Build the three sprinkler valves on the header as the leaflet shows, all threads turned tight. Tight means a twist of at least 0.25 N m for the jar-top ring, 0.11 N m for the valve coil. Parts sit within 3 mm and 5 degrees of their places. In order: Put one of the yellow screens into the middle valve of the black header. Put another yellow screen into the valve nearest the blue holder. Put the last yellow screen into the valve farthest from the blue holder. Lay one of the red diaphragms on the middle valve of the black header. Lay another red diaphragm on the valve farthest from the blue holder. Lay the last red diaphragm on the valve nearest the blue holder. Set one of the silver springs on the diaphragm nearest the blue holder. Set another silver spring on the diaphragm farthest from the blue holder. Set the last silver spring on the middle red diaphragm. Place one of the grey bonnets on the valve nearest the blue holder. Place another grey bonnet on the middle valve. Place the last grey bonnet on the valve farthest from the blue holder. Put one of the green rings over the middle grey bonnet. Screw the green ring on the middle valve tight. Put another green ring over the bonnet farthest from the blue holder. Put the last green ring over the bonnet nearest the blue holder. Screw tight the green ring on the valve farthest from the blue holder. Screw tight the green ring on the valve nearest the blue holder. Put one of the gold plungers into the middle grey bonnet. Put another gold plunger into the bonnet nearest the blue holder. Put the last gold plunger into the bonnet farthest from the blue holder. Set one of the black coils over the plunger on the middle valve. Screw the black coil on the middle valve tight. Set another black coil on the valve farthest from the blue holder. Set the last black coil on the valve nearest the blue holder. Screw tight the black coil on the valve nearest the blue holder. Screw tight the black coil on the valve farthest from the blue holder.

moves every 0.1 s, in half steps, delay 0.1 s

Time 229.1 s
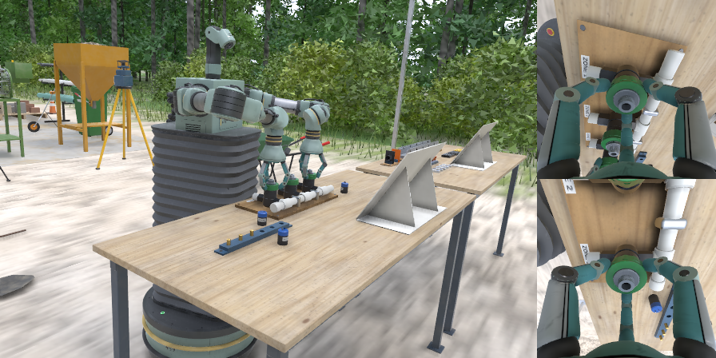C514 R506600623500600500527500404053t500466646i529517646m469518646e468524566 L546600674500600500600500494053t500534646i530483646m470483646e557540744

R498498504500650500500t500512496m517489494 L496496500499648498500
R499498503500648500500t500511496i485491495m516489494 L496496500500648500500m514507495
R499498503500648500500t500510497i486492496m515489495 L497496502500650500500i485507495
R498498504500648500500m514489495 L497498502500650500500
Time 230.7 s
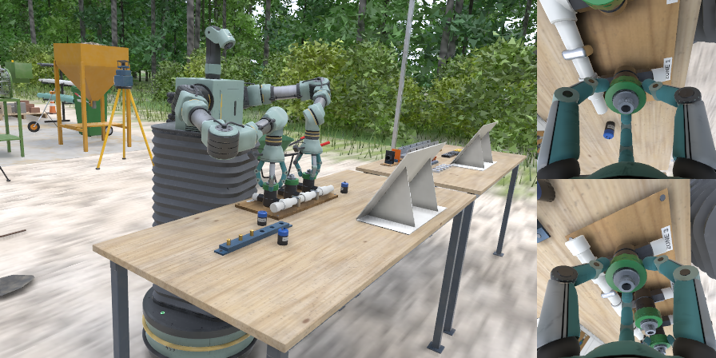C514 R506600623500600500506500600055t500464647i532516646m470518646e465553568 L545600674500600500407500537055t500534646i531481646m469481646e556515739

R499498503500454500500t500497500i503503500m497502500 L499498503500454500500t500504500i503499500m498498500
R499498503500404500500t500495500i505504500m495503500 L498498501500404500500t500507500i505498500m495497500e505528504
R499496503500372500500t500495500i504503500m495502500 L498498501500372500500t500506500i505497500
R499496503500358500500 L498498501500356500500i503498500
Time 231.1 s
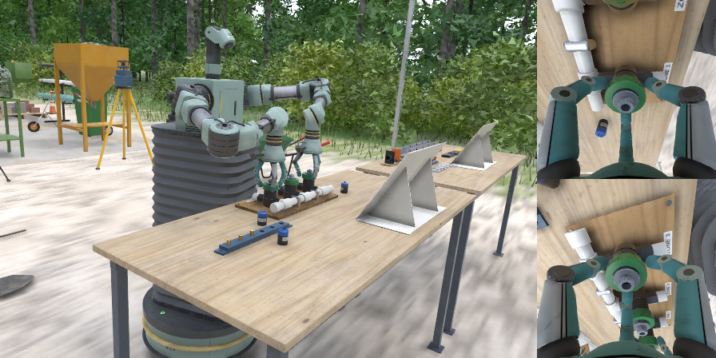C514 R506600624500600500477500597065t500460647i536520646m466521646e465552568 L545600674500600500400500509065t500540646i535480647m465479646e556516740

R498496501500352500500m497500500 L499498503500352500500t500502500
R498498501500352500500 L498498501500352500500
R497498502500352500500 L498498501500352500500
R498498504500352500500 L498498501500352500500
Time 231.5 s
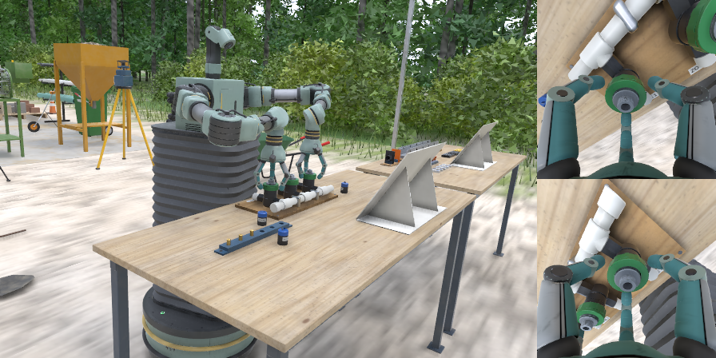C514 R506600624500600500410500544069t500457647i537521646m463521646e466543566 L545600674500600500430500429069t500543646i537479646m463478646e557521741

R497496502500352500500 L498498501500352500500
R498496501500352500500 L498498501500352500500
R498496501500352500500 L498498501500352500500
R498498501500352500500 L498498501500350500500
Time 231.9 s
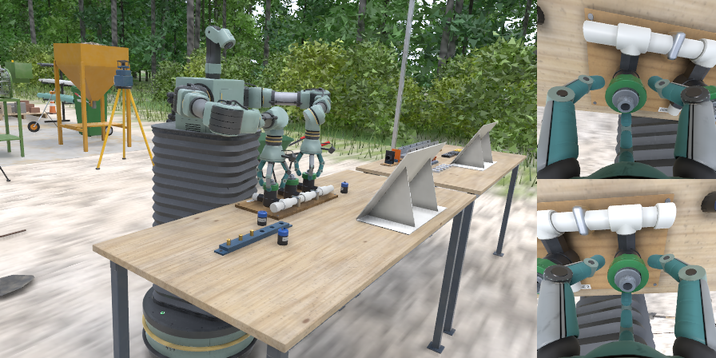C514 R506600624500600500409500458069t500457647i537521646m463521646e467536566 L545600674500600500511500401069t500543646i537479646m463478646e557527742

R498498504500352500500 L498498501500350500500
R498498504500352500500 L498498501500352500500
R498496501500352500500 L499498503500352500500
R498496501500352500500 L499498503500352500500
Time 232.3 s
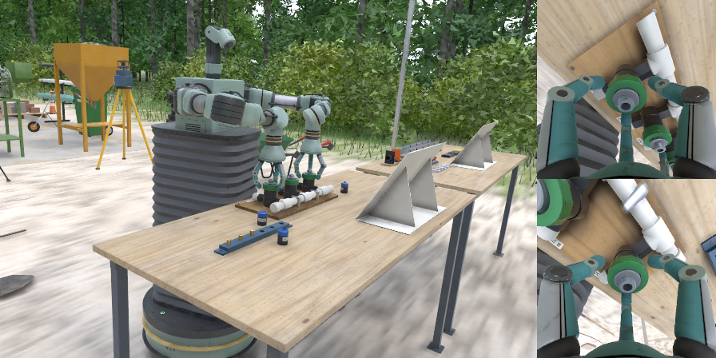C514 R506600624500600500476500403069t500457647i537521646m463521646e468529566 L546600674500600500585500447069t500543646i537479646m463478646e557534743

R498498501500352500500 L499498503500352500500e496548500
R498498501500350500500 L499498503500352500500
R498498501500350500500 L499498503500352500500
R498496501500352500500 L498498501500352500500
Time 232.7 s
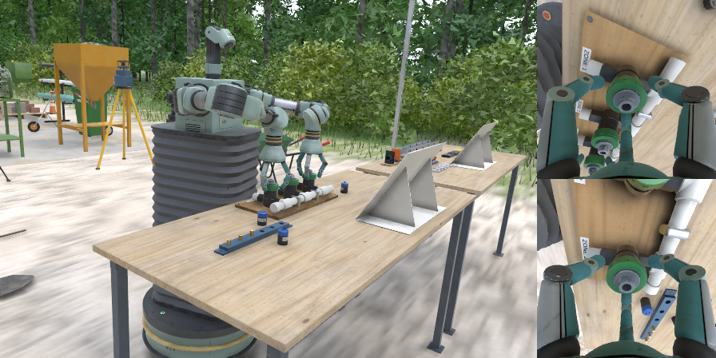C514 R506600624500600500561500421069t500457647i537521646m463521646e469522567 L546600674500600499594500533069t500543646i537479646m463478646e557541744

R498496501500356500500t500505500i496498500m504498500 L497498502500356500500t500495500i496502500m504503500
R498498501500366500500 L497498502501366502500
R498498501500390500500t500505500 L497498502501390502500i496502500m504503500
R498498501500432500500t500505500i496498500m504498500 L498498501500432500500t500496500i496502500m504502500
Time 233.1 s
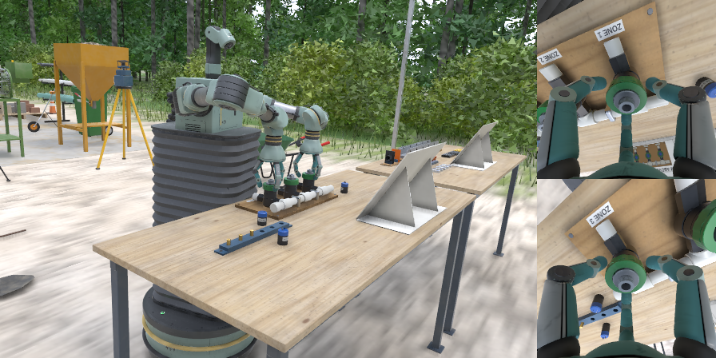C514 R506600624500600500600500493062t500461647i534519646m466520646e470516568 L546600674500600500538500592062t500538646i534480647m466481646e555549744

Rt500504500m504498500 Lt500496500i496503500m504502500
Rt500500499i496498501 Lt500499500i498501500m501501500
Rt500508498i492496498m508495498 Lt500491497i488507496m513508496
Rt500518495i481489493m520488493 L499496503500500500500t500481494i476513490m524515490
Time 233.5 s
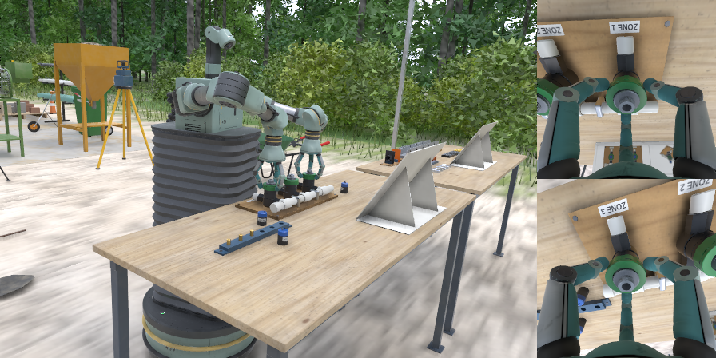C514 R506600623500600501599500514056t500463646i530517647m469518646e470514569 L546600674500600500518500598056t500536646i531482647m469481647e555552743

R499498503498514501500t500525491i473485487m528484487 L499496503500514500500t500478492i474515488m527517487
R499496503498546501500t500522492i477486489m524485489 L499496503500546500500t500481494i477513490m525515489
R499496503500582500500t500518493i480489491m520486491 L498496501500582500500t500484494i479512491m522514490
R499496503499612498500t500516495i482490493m518487493 L498496501500612500500t500485495i482511493m520513492
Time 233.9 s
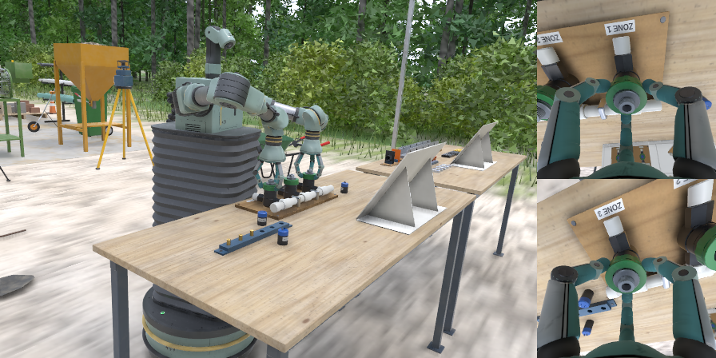C514 R506600623499600500600501499052t500466646i529516646m471518646e470515569 L546600674500600500533500595052t500534646i529483646m470482646e555551743

R499496503499628498500t500515495i484491494m517488493 L498496501500628500500t500486495i483511493m519512492e506466498
R498498504500636500500i484492494m516489493 L498496501500636500500t500486496i484510494m519511493
R498498504502638499500i485492495m516489494 L498496501500638500500
R498496504500638500500t500514496 L498496501500638500500t500486496i484509494m518511493
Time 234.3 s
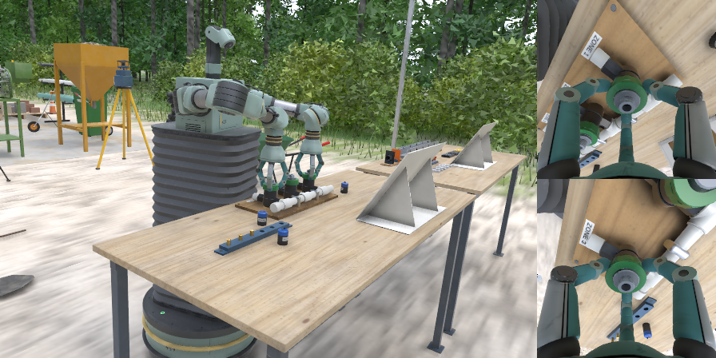C514 R506600623500600500572500430053t500466646i528517646m470518646e469520567 L546600674500600500589500546052t500534646i529483646m470482646e556545744

R498496504500638500500m517488494 L498496501498638501500
R498498504500638500500i485490494 L498496501498638501500
R498498504500638500500 L497496502498638501500
R498496504500638500500t500512496i486490494m515488494 L496496500499638498500
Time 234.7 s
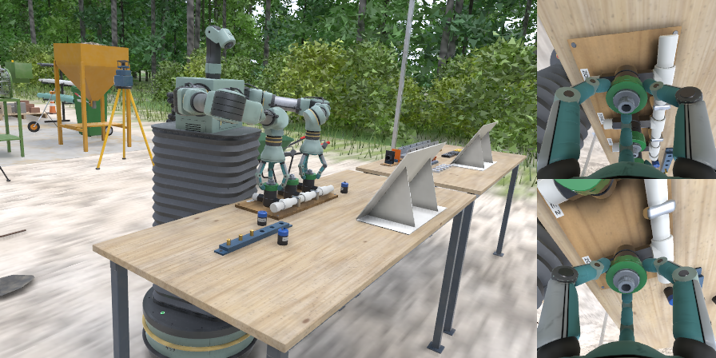C514 R506600623500600500497500400053t500466646i528517646m470519646e468526566 L546600674500600500594500466053t500534646i529483646m470482646e557537744

R498496504500638500500t500512497i487491495 L496496500500638500500
R499498506500636500500t500511497 L496496500500638500500
R499498506500636500500i486491495 L496496500500638500500
R499498506500638500500m513487495 L497496502498638501500
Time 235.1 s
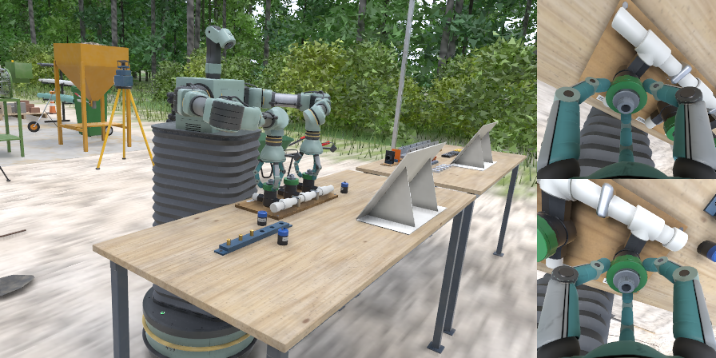C514 R506600623500600500424500434053t500466646i530518646m470519646e467532566 L546600674500600500538500408053t500534646i530483646m471482646e557530743

R499496506499638498500 L495496503498638501500t500487496m516512494
R499496506499638498500 L495496503500638500500
R499496506500636500500 L495496503500638500500
R500498504502638499500 L495496503500638500500
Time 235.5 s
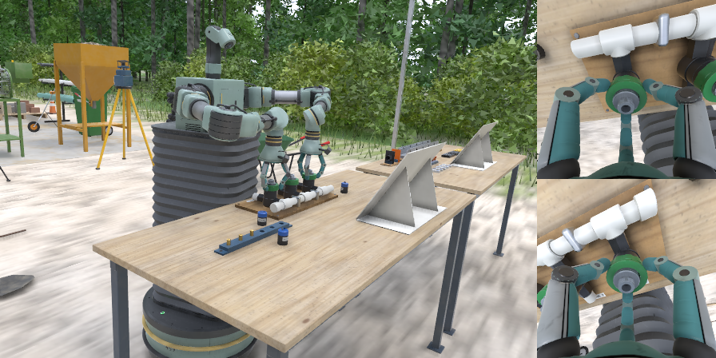C514 R506600623500600500401500512053t500466646i530517646m471519646e466539566 L546600674500600500458500409053t500534646i530483646m470482646e557524742

R500498504502638499500i486493495m511488495 L496496505500636500500
R500498504499638498500 L496496505500636500500
R500498504500634500500 L496496505500634500500
R500496504500626500500 L496496505500628500500
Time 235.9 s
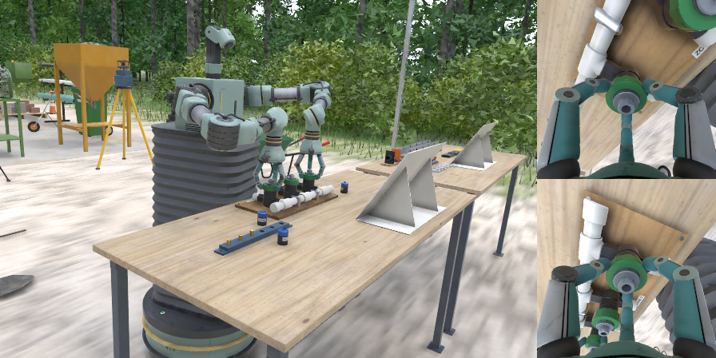C514 R505600623500600500441500581053t500466646i530516646m471519646e465546566 L546600674500600500405500469053t500534646i528480646m469485646e557519740

R500496504500616500500i484494495m511486495 L498496504500618500500t500488496i489516494m518503494
R500496504500602500500t500513496i481496495 L497496502500602500500t500489497i490517495m518502495
R498498504500588500500i478502494m509484495 L497496502500588500500i490517495m518501495
R499498506500574500500t500512496i476507495m508484495 L497496502500572500500i490518495
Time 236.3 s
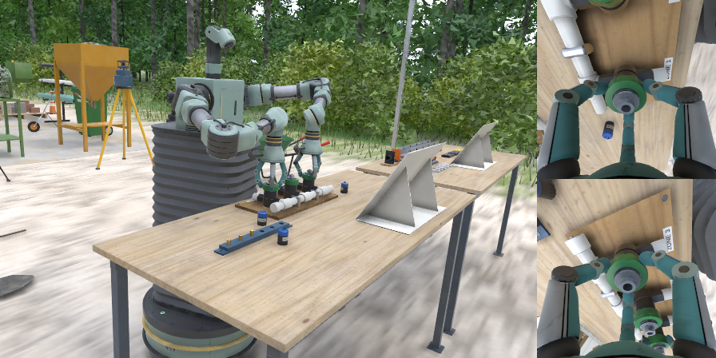C514 R506600623500600500504500600053t500466646i534507645m473520645e465552568 L546600674500600500406500535052t500534646i528478646m469487646e556515739

R500496504500560500500t500511497i477512496m507481495e502508503 L497496502500560500500t500490497i492520495m519499495
R502496503500550500500i480507496m505479496 L497496502500550500500i494523495m519498495
R499498503500538500500t500515496i476505494m508481495 L497496502500538500500m519496495
Ri477500493m510482494 L498496501500524500500m520495495
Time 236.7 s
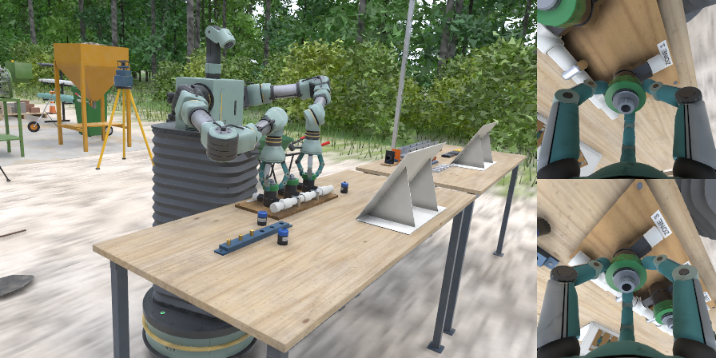C514 R506600623500600500537500593053t500464646i530517646m471517646e465555568 L546600675500600500423500564053t500533646i530480646m468488646e556513739

Ri481496493 Lm520494495
Ri481496494
Rm509483494 Li489520494m519497495
Lt500489497i488520493m517501495
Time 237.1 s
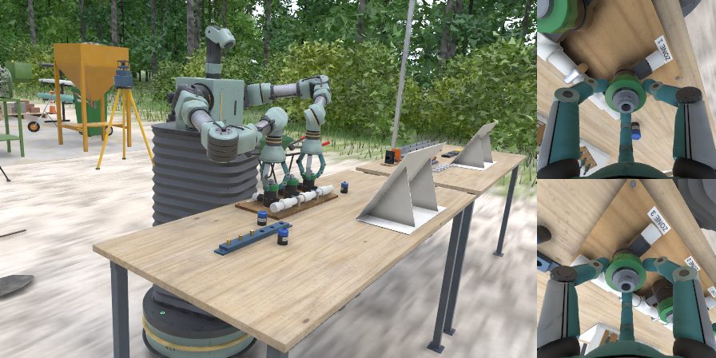C514 R506600623500600500542500591053t500464646i529517646m472517645e465555569 L546600674500600500427500569053t500534646i530481646m472482646e555513738

Rt500509497i489497497m506490497 Lt500493498i493512496m510502497
R498496501t500502500i498500500m501498500 Lt500499500i499502500m502501500
Rt500499500i501501500m499500500 Lt500501500i501499500m499500500
Rt500498500i501502500m497501500 Lt500502500i502499500m498499500
Rt500497500i502502500m497501500 Lt500503500i504499500m498498500
Rt500494500i505504500m494502500 Lt500506500i506498500m495496500
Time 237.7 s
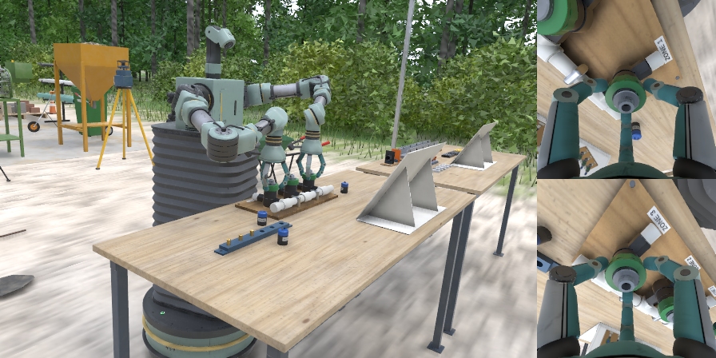C514 R506600623500600500543500590057t500462647i532518646m470519646e465555568 L546600674500600500428500569057t500536646i532480647m469482646e555512738

Rt500496500i505503500 Li504499500m494497500
Rm495502501 Lt500504500
Rm497501501 Li501500500
hold
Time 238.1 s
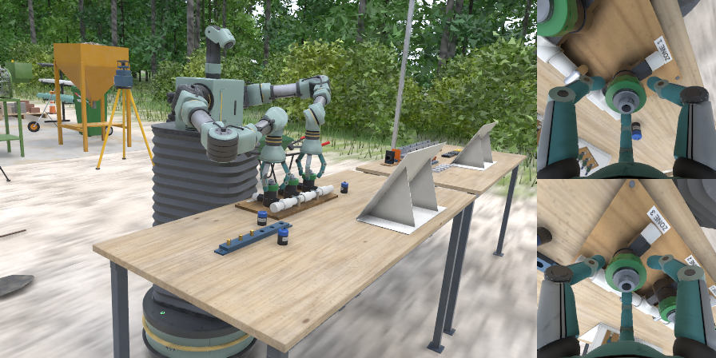C514 R506600623500600500544500590068t500457647i536521646m465521646e465555569 L546600674500600500428500570068t500542646i536478647m464478646e555513738

R499496503 L498496504
R499494503 L498494504
R499488503 L499488503
R498478501 L498478501
R497464502 L498464501
